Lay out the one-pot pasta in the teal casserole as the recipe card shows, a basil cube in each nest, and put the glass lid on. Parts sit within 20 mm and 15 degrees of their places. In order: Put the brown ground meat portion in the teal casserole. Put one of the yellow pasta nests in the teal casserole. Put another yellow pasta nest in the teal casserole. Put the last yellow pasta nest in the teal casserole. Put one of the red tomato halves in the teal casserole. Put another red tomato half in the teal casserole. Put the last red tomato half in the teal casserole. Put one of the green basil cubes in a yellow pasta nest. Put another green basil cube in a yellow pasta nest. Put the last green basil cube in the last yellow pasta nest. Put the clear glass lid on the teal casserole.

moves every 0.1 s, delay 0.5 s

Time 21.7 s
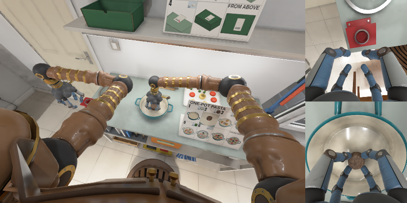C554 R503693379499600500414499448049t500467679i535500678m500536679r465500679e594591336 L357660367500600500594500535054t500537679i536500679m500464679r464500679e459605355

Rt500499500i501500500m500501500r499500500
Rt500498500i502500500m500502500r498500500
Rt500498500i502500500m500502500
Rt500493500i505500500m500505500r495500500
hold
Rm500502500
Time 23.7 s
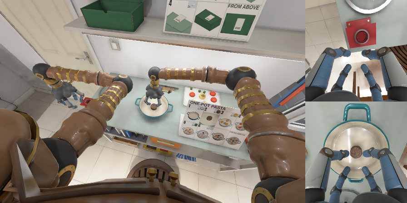C554 R503675379499600500414500448064t500458679i542500679m500542679r458500679e597580338 L357660367500600500594500535054t500537679i536500679m500464679r464500679e459604356

Rt500456505i559500503m500543505r433500500
Rt500446500i581500488m500556500r420500488
Rt500458495i569500480m500548494r429500475
Rt500475494r466500483
Rt500487496i517500489r484500489
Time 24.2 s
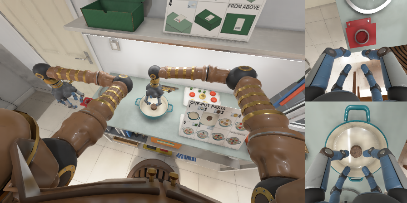C554 R503673379499600500414500448064t500458679i542500679m500542679r458500679e597579338 L357660367500600500594500535054t500537679i536500679m500464679r464500679e459604355

Ri514500489r489500491
Rt500499500
Rt500502500
R503499501t500510500i502500498m500494500
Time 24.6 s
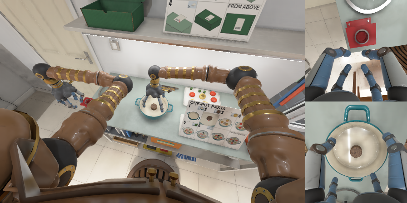C554 R503673379499600500414500448165t500407684i612500679m500591684r385500678e597579338 L357660367500600500594500535054t500537679i536500679m500464679r464500679e459604355

R506499506t500513500m500488500
R509499510t500511500m500488500
R511499513t500508500m500488500
R514499515500501500500t500505500m500488500e503498499
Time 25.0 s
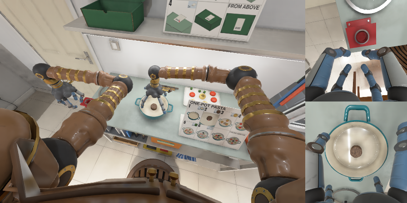C554 R503673379499600500414500448195t500388679i644500659m500609679r356500659e597579338 L357660367500600500594500535054t500537679i536500679m500464679r464500679e459604355

R516499516t500505500m500488500
R517499517t500506500m500488500
R518499517t500507500m500488500
R519499516501501500500t500508500m500488500
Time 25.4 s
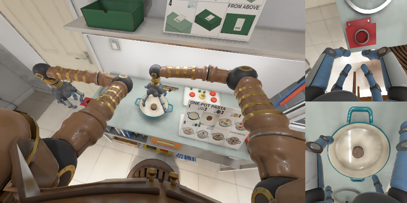C554 R505673382500600500415499448176t500402679i646500658m500598679r354500657e598579337 L357660367500600500594500535054t500537679i536500679m500464679r464500679e459604356

R520499515t500508500m500488500
R521499514t500508500m500488500e504499499
R521499514500501500500t500508500m500488500e505498498
R522499512t500509500m500488500e505500498
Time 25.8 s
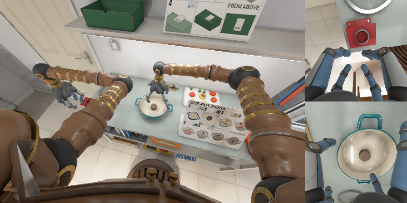C554 R512673389500600499414499449154t500410679i646500657m500584679r354500657e599579337 L357660367500600500594500535054t500537679i536500679m500464679r464500679e459605355

R523499511t500509500m500488500
R524499509501501500500t500510500m500488500
R525499507t500512500m500488500
R525499505t500512500m500488500
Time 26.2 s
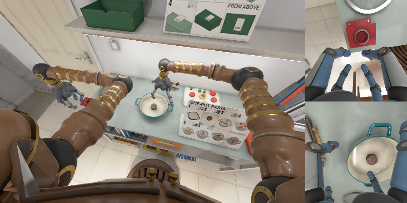C554 R520673397500600500414500450129t500420679i646500657m500569679r354500657e602578335 L357660367500600500594500535054t500537679i536500679m500464679r464500679e459604355

R526499503500501500500t500512500m500495500e511498495
R526500502t500513500m500496500
R526500503t500513500
R525500503500501499500t500501499m500495499r501500501
